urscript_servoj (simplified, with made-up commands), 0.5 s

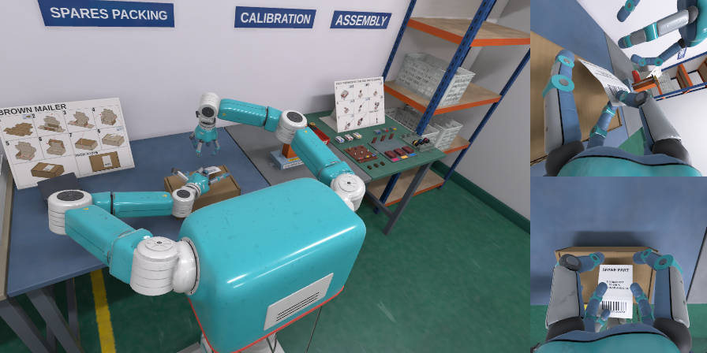R joints 100 26 -71 67 -94 91 18, 570 -41 976, 21 -1 -98, -72 -67 -15, 56, tips 0 -34 123, 34 0 123, 0 34 123, -34 0 123. L joints 76 46 -86 128 -11 -54 -70, 466 -9 939, 71 -68 -20, 31 4 95, 0, tips 0 4 122, 77 0 121, 0 -5 122, -83 0 119. Torso joints 360. Base. Camera -345 338 1663, 62 -47 -63, -51 -85 14
right: servoj([1.7504, 0.4574, -1.2334, 1.1615, -1.6346, 1.5883, 0.3227])
right: rq_move(143)
right: set_thumb([0.000, -0.034, 0.123])
right: set_index([0.034, 0.000, 0.123])
right: set_middle([0.000, 0.034, 0.123])
right: set_ring([-0.034, 0.000, 0.123])
left: servoj([1.3263, 0.8048, -1.5005, 2.2307, -0.1985, -0.9376, -1.2257])
left: rq_move(255)
left: set_thumb([0.000, 0.004, 0.122])
left: set_index([0.077, 0.000, 0.121])
left: set_middle([0.000, -0.005, 0.122])
left: set_ring([-0.083, 0.000, 0.119])
set_torso([0.360])
set_base([0.000, 0.000, 0.0000])

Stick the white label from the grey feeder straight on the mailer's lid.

right: servoj([1.6675, 0.4013, -1.2752, 1.1410, -1.6634, 1.5233, 0.3355])
right: set_index([0.035, 0.000, 0.123])
right: set_middle([0.000, 0.035, 0.123])
right: set_ring([-0.033, 0.000, 0.123])
left: servoj([1.3577, 0.8019, -1.5386, 2.2065, -0.1192, -0.9220, -1.2622])
left: rq_move(254)
left: set_thumb([0.000, -0.005, 0.117])
left: set_index([0.075, 0.000, 0.121])
left: set_middle([0.000, 0.004, 0.117])
left: set_ring([-0.085, 0.000, 0.117])
set_base([0.000, 0.000, 0.0004])
